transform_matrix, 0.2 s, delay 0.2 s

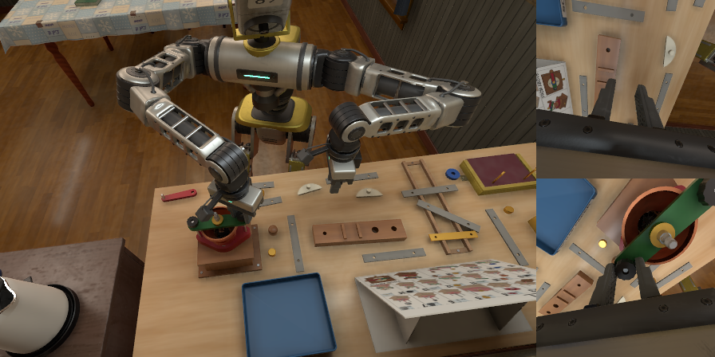R 476 42 202, 0 0 -100, -23 -97 0, 28. L 349 251 222, 0 0 -100, -97 -23 0, 29. Base. Camera 776 206 827, -55 -16 -82, -22 97 -4
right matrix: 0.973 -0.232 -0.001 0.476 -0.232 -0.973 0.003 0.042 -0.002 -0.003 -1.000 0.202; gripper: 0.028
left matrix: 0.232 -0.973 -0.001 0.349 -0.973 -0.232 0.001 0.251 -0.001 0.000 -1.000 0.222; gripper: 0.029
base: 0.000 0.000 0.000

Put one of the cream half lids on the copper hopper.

right matrix: 0.423 -0.906 0.002 0.476 -0.906 -0.423 0.001 0.041 0.000 -0.002 -1.000 0.203; gripper: 0.000
left matrix: 0.232 -0.973 0.000 0.350 -0.973 -0.232 0.001 0.250 -0.001 0.000 -1.000 0.222
